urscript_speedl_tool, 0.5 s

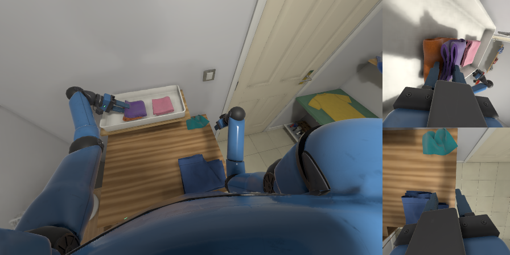R 185 685 455, -15 94 31, 91 0 42, 45. L -395 579 516, 68 69 23, 67 -72 18, 35. Base. Camera 1749, 0 84 55, 100 0 0

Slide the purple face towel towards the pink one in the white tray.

speedl(in_tool([0.000, 0.000, 0.000, 0.00, 0.00, 0.00]), a=5) # right
rq_move(134) # right
speedl(in_tool([0.000, 0.004, -0.002, 0.00, 0.00, 0.00]), a=5) # left
rq_move(211) # left
set_base([0.000, 0.000, 0.000])
